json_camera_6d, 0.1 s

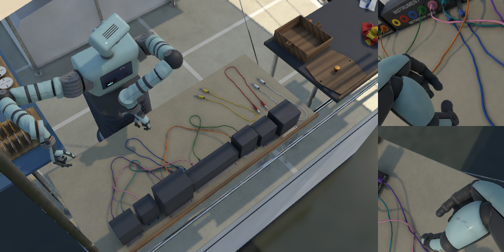R -529 156 1595, 88 29 37, -42 85 31, 18, tips 13 18 105, 13 61 105, 5 37 62. L -241 13 1820, -17 61 77, -94 -35 7, 10, tips 14 -24 91, 14 -55 92, 5 -37 62. Base. Camera 1628, -3 -54 -84
{"right": {"position": [-0.529, 0.156, 1.595], "rotation": [0.223, 0.427, -0.876, -0.415, 0.855, 0.311], "gripper": 0.018, "thumb": [0.013, 0.018, 0.105], "index": [0.013, 0.061, 0.105], "middle": [0.005, 0.037, 0.062]}, "left": {"position": [-0.241, 0.013, 1.820], "rotation": [-0.308, 0.711, -0.633, -0.936, -0.345, 0.067], "gripper": 0.010, "thumb": [0.014, -0.024, 0.091], "index": [0.014, -0.055, 0.092], "middle": [0.005, -0.037, 0.062]}, "base": [0.000, 0.000, 0.000]}

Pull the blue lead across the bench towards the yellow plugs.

{"right": {"position": [-0.529, 0.156, 1.595], "rotation": [0.223, 0.426, -0.877, -0.415, 0.855, 0.310], "gripper": 0.018, "thumb": [0.013, 0.018, 0.105], "index": [0.013, 0.061, 0.105], "middle": [0.005, 0.037, 0.063]}, "left": {"position": [-0.271, 0.018, 1.823], "rotation": [-0.444, 0.693, -0.568, -0.888, -0.424, 0.178], "gripper": 0.010, "thumb": [0.014, -0.024, 0.090], "index": [0.014, -0.055, 0.092], "middle": [0.004, -0.037, 0.062]}, "base": [0.000, 0.000, 0.000]}
